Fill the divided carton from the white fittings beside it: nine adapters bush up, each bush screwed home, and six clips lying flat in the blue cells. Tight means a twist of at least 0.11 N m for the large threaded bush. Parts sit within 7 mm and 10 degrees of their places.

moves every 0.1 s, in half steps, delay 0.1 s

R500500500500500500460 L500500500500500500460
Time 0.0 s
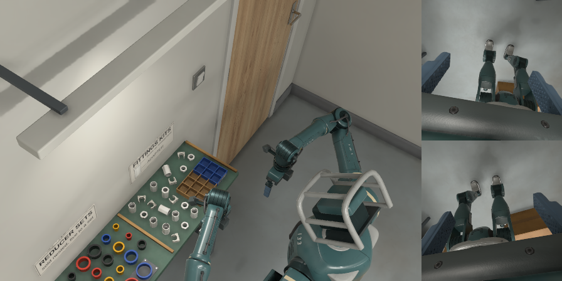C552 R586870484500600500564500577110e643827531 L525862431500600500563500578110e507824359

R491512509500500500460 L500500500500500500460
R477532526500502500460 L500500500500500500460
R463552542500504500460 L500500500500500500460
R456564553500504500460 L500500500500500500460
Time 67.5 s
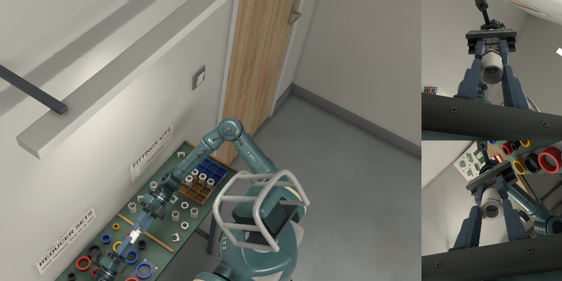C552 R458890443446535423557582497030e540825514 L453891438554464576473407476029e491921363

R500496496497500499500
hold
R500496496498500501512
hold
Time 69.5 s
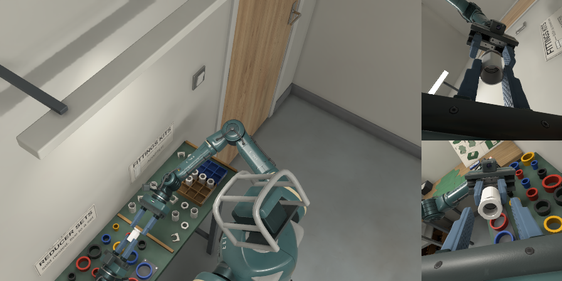C552 R458890443446534423422514561052e546841523 L453891438554466577448559562029e480912345

R498502501555464578500 L498500501440536416500
R500500500555466579500 L500500500440536416500
R502500499555466579500 L500500500440538416500
R502500499555466578500 L500498500442538415500
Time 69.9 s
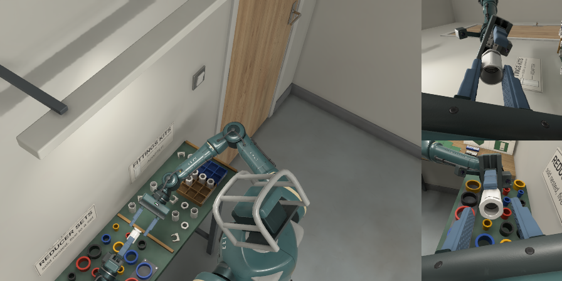C552 R458890443446534423422445530052e548847525 L453891438554466577514594532029e474907340

R500500500553466574500 L500500500443536417500
R500500500542472559500 L500500500448532428500
R500502500529482541500 L499500498458526441500
R500502500514492522500 L499500498476516467500
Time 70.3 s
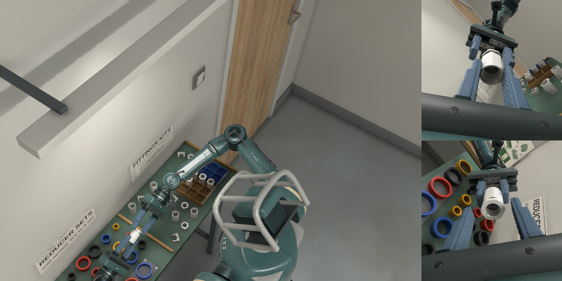C552 R458890443446535423458410489052e549852525 L453891438554465577567573486029e470901337

R500500500 L500500500493506490500
hold
R500500500499500498473
R500500500
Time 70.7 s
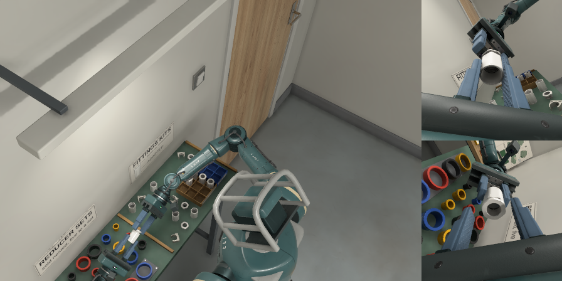C552 R458890443446534423464408485052e549852525 L453891438554466577573565478029e470901337

hold
hold
hold
L500498500
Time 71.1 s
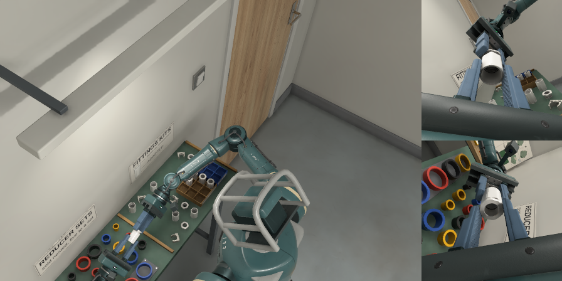C552 R458890443446534423463408485030e549852525 L453891438554466577573565478029e470901337

R501502502498500496500 L500498500503498501500
R500502500488508481500 L500498500514492518500
R500502500475518461500 L500498500529484537500
R500502500459526440500 L500498500542474559500
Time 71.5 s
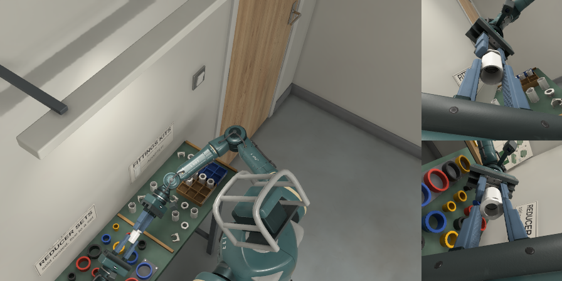C552 R458890443446534423454411493030e548851525 L453891438554466577566573485029e471902338

R500502500446534424500 L500498500555466575500
R500502500442538415500 L500500500559464582500
R500502500441538414500 L500500500560462584500
R500502500442538415500 L500500500560462584500
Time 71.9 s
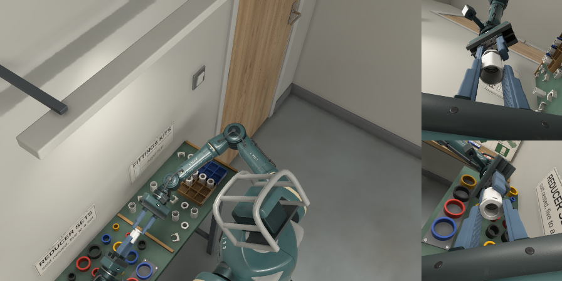C552 R458890443446534423419456538030e547845524 L453891438554466577515594531029e475908341

R500502500442536415500 L500500500560462584500
R499500498442536415500 L500500500562464583500
R497500499444538414500 L500500500562464583500
R498500501444538414500 L500498500560462584500
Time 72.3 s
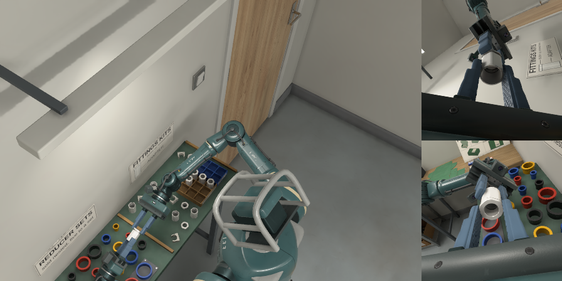C552 R458890443446534423429532563030e545839522 L453891438554466577449559562029e481913347

R498500501442538415500 L503500501560462584500
R498502501442538415500 L501500502560464584500
R498502501443538417500 L501500502560464584500
R498500501442538415500 L502498499561464585500
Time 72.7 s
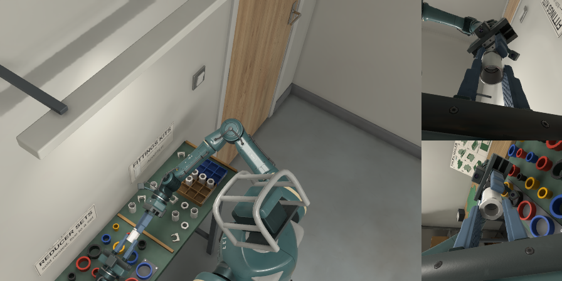C552 R458890443447534423486587548030e542832519 L453891438553466577416487552029e485918353

R497500499444538419500 L502498499559464582500
R498500501455530431500 L502498499547470568500
R498502501468522452500 L503500501535480549500
R498502501483512473500 L502500499519490528500
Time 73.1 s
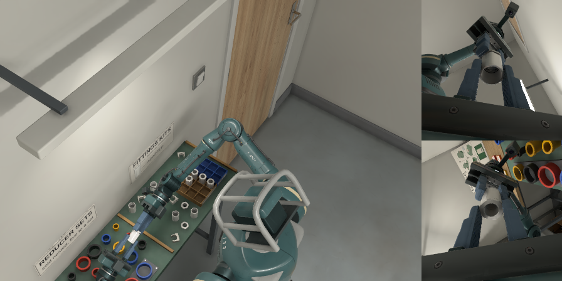C552 R458890443447534422544589509030e540827515 L453891438553466578431429515029e489920359

R498500501495504491500
L502498499
hold
R498502501501500502512
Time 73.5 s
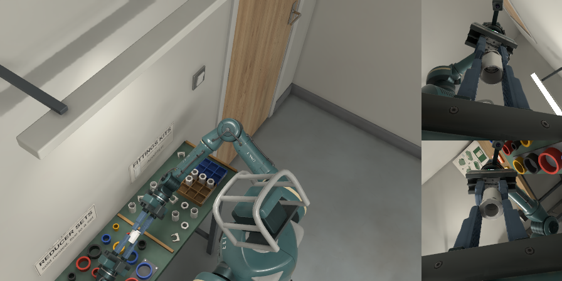C552 R458890442447534423552586502030e540826514 L453891438553466578437423509029e489920359

hold
hold
hold
R502498499504498503510 L500500500498502496490
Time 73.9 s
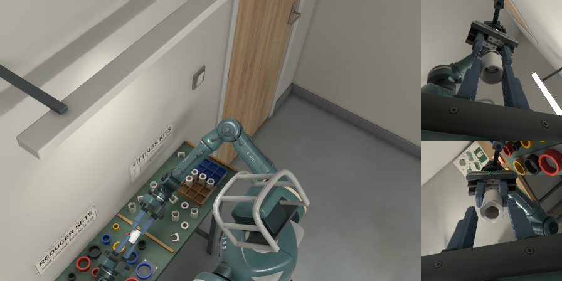C552 R458891443446534423551586502042e540827515 L453891438554466577437423510029e489920359

R502500499513494516500 L500500500488508481500
R502500499524486533500 L500500500474516464500
R502500499538476555500 L500500500458526443500
R500500500549468571500 L500500500447532426500
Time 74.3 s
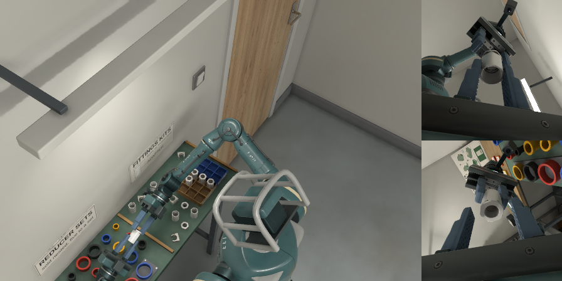C552 R458890442446535423527593523052e541829517 L453891438554466577422446531029e487919356

R500500500555464579500 L500500500443536417500
R500500500558464580500 L500500500442536415500
R500502500556464581500 L500500500440536416500
R500502500556464581500 L502500499440538416500
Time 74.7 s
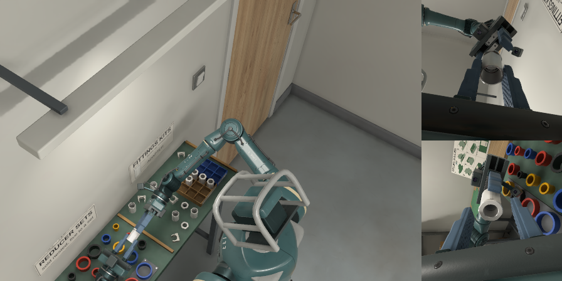C552 R458890442446535423462572559052e543836520 L453891438554466577424519562029e483915349

R501500502556464581500 L500500500440538416500
R502500499555464579500 L500500500440536416500
R500500500555464579500 L499500498440536416500
R500500500555464579500 L499500498442536415500
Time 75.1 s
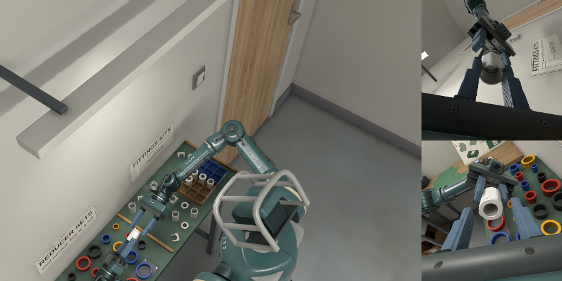C552 R458890443446534423420507559052e545842523 L453891438554466577475581553029e478910343

R500500500556464581500 L500500500442538415500
R500502500556464581500 L500500500440538416500
R500502500556464581500 L500500500440538416500
R500500500556466581500 L500500500440538416500
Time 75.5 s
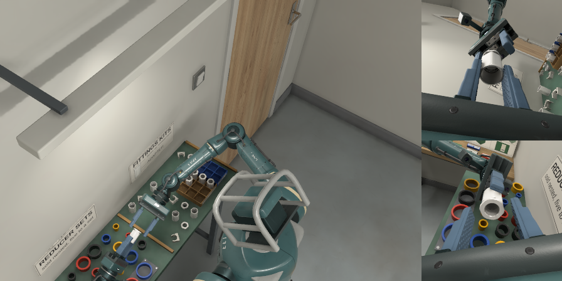C552 R458890442447534423425438524052e547848524 L453891438554465577543590511029e472904339

R501500502556464581500 L500500500440538416500
R501500502555466578500 L500500500442536420500
R500502500543474561500 L500500500454528434500
R501502497529482541500 L500500500467520454500
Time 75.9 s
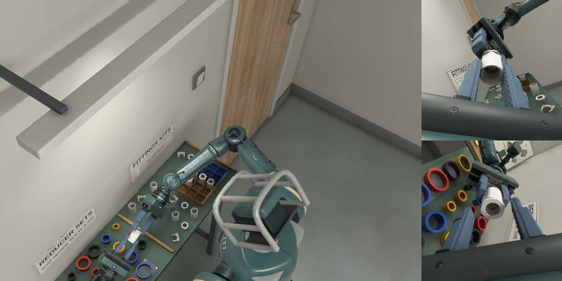C552 R458891443446534423471407479052e549853525 L453891438554465577581546464029e468899336

R500500500516490521500 L500500500482512475500
hold
hold
R500500500500500500467
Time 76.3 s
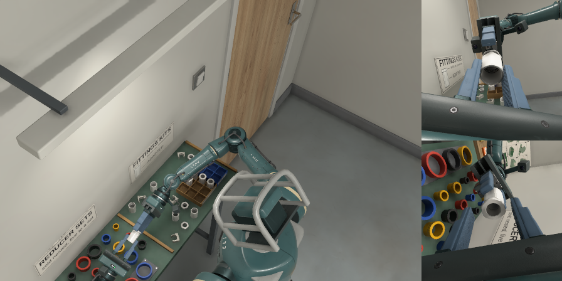C552 R458891443446535423481406471052e549854525 L453891438554465577584534457029e467898336

hold
hold
hold
hold
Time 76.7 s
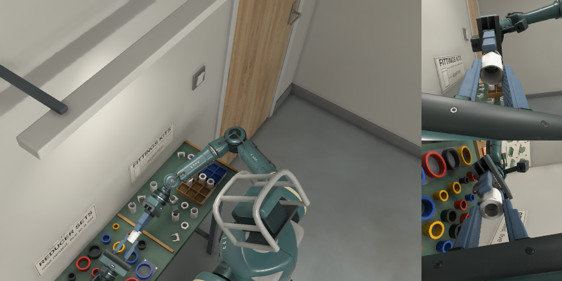C552 R458890443446534423481406471030e549854525 L453891438554466577583534457029e467898336

hold
R500502500498502496500 L500498500504498503500
R500502500488508481500 L500498500515492519500
R502502499474516464500 L500498500529484537500
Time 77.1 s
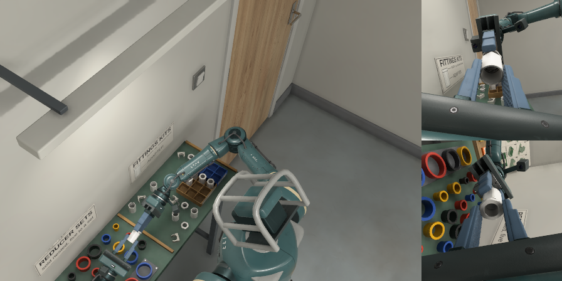C552 R458890443446534423475406476030e549853525 L453891438554466577582542461029e468898337

R500502500462524445500 L500498500542474557500
R499502498453530432500 L500498500554466573500
R499502498449532425500 L500498500558464580500
R500502500448534423500 L500498500558464580500
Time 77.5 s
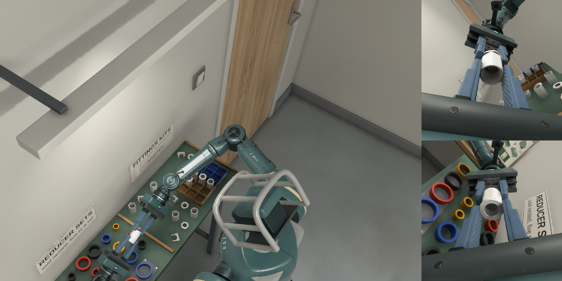C552 R458890442446534423433427514030e547849524 L453891438554466577553585500029e471903338

R500502500449534425500 L500498500558464580500
R500502500449532425500 L500500500559464582500
R499502498449532425500 L500500500559464582500
R499502498448534423500 L500498500559464582500
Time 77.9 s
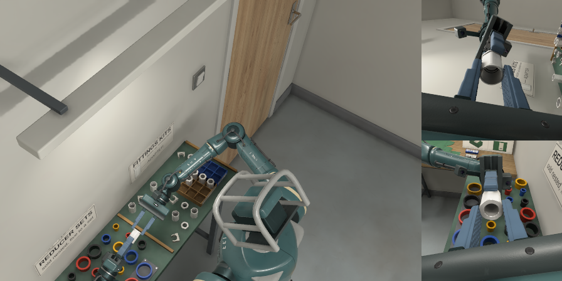C552 R458890442446534423416485552030e546844523 L453891438554466577489588546029e476909342

R500500500449534425500 L501498502558464580500
R500500500449532425500 L501500502559464582500
R499500498449532425500 L501500502559464582500
R497500499446534424500 L500500500559464582500
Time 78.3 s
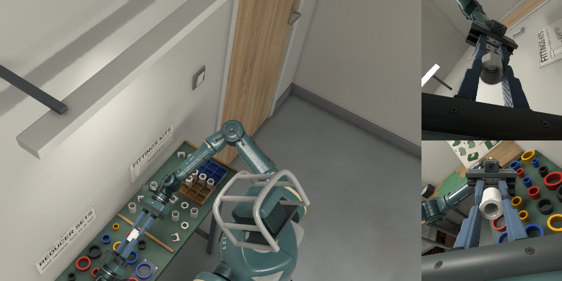C552 R458891442446535423442551563030e544838521 L453891438554466577433538563029e481914348

R497500499446534424500 L502500499559464582500
R497500499451532429500 L503498501557466578500
R498500501458528438500 L501498502550470569500
R498500501464524449500 L503498501542476557500
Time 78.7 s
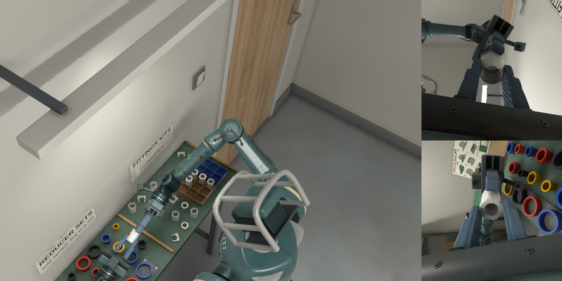C552 R458891442447535423492589545030e542832518 L453891438553466578416470545029e486918354

R498500501472518460500 L503500501531482545500
R499500498481514472500 L501500502521488532500
R497500499485510481500 L500500500516492521500
R499500498491506487500 L503498501510494515500
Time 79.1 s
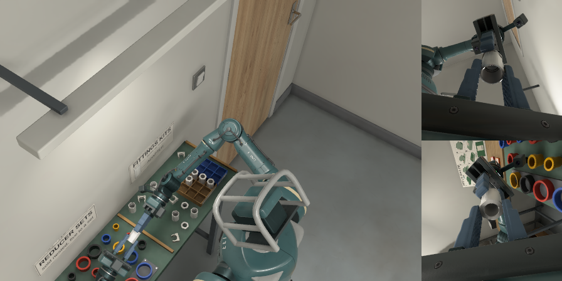C552 R458891442446535423517594530030e541830517 L453891438554466577422444529029e487919356

R499500498493504490500 L503500501508496511500
R499500498494504492500 L503500501507496510500
R499500498494504494500
L501498502503498505500
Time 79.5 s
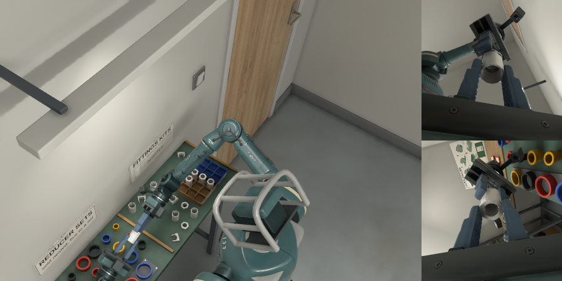C552 R458891442447535423522594527030e541830517 L453891438553465577424440525029e488919357

hold
hold
L503500501502500504513
hold
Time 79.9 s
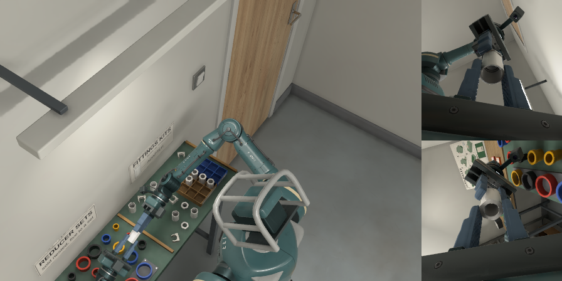C552 R458891442446535423522594527030e541830517 L453891438553466577425439525029e488919357

hold
R500500500
R502498504
R510492515
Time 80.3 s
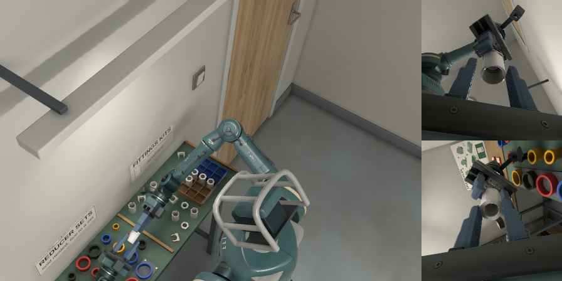C552 R457891442446535423524594526030e541830517 L453891438554466577426438524042e488919357

R521488527e523476508
R525484534
R522484533506496506500 L500500500496502493503
R515492519524484533500 L498500501477514465500
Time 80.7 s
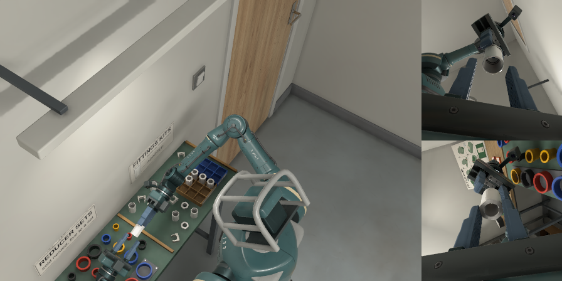C552 R462888449446535423521594527030e547825519 L453891438554465577425439525044e488919357

R506498506544472563500 L500500500455528436500e488492481
R500500500554466576500 L499500498445536421500
R500500500555464578500 L500500500444536419500
R500500500555466578500 L500500500444536419500
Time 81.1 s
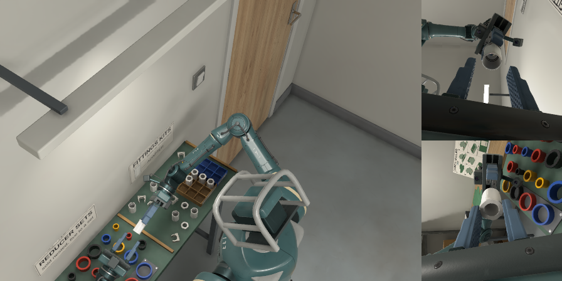C552 R463887450447535423465574558030e550830523 L453891438554465577418500557045e484917352

R500502500555466578500 L500500500443536417500
R500502500555464578500 L500500500443536417500
R500500500555464578500 L500500500443536417500
R501500502555466579500 L499500498442536420500
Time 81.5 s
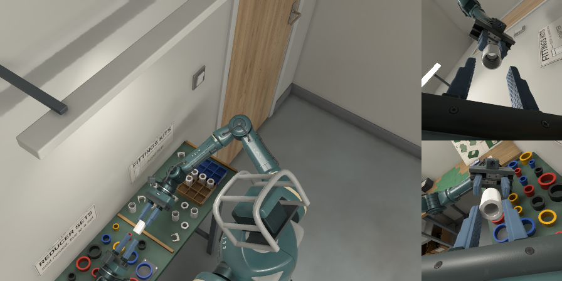C552 R463887450447535423421512560030e552837526 L453891438553465577458568560045e480912345

R500500500555464579500 L500500500442536420500
R500500500555464578500 L500500500444536419500
R500502500555466578500 L502500499443536417500
R500502500553466578500 L500500500443536417500
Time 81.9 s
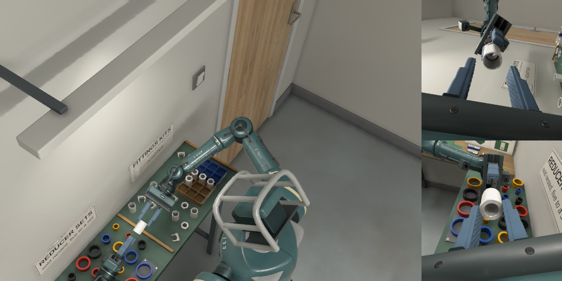C552 R463887450446535423423443528030e554843528 L453891438553465577523594526045e475907340

R500500500555464578500 L500500500444536419500
R501500502555464578500 L500500500444536419500
R500500500555464578500 L499500498444536419500
R500502500555464578500 L500500500442536420500
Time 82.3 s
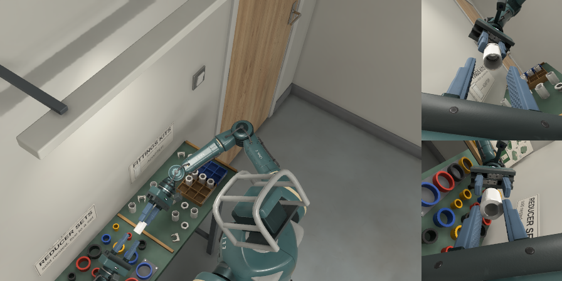C552 R463887450447535423468407480030e555850529 L453891438553465577575562477045e470901337

R502502504552466572500 L500500500441536418500
R515510519540476542500 L502500499443536417500
R529518539528486510500 L500500500444536419500
R541524555527490490500 L500500500444536419500
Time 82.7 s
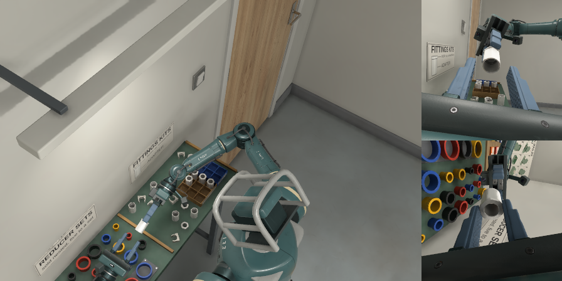C552 R466889454449541424506414449030e559851530 L453891438553466578581492442045e465894335

R547530563529490487500 L500500500444536419500
R551532566531488486500 L500500500444536419500
R552532568531488486500e530454505 L500500500444538419500
R551530570531490486500e526456502 L500500500444536419500
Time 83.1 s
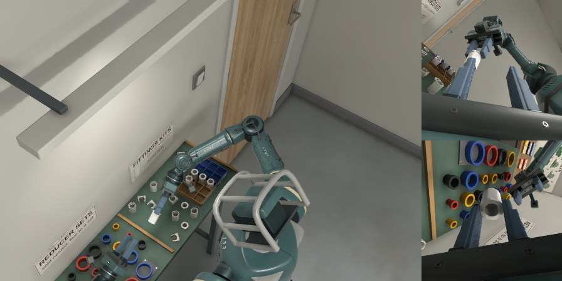C552 R477896468460562433503427431030e566842532 L453891438553466577537427442045e462889334

R551530570534490487500e526466502 L500500500443536417500
R550530569534488487500e523472501 L502500499443536417500
R551530570531488486500 L499500498446534424500
R550530569531488486500 L499500498467522454500
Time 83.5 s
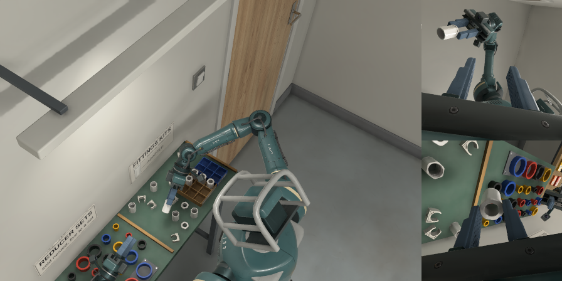C552 R488903484472580447503446416030e572835533 L453891438553466577473406478045e459884334

R551530570532488488500 L500500500489508483500
R551528570532488488500
R551528570532490488500
R549528571533490485500e520500503
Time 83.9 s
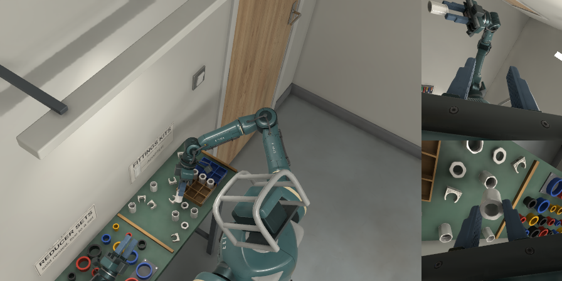C552 R499909500484593467507467406030e577832533 L453891438554466577465408484045e459884335

R550526573533488485500e521510505
R550526573532488488500e525510505
R548526570532490488500e523516506
R543522563527490488500e521516505
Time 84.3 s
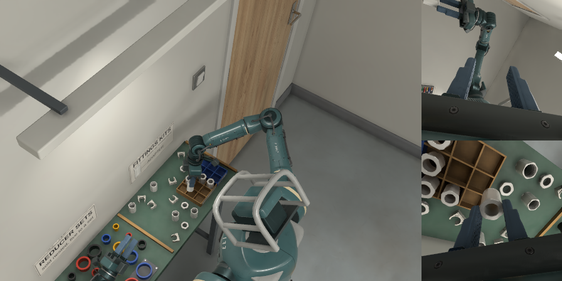C552 R510915516496599489513490401030e582835534 L453891438554466577465408483045e459884335

R536518551522492491500e517508502
R519510528513496495500e507504501
hold
R500500500 L500500500
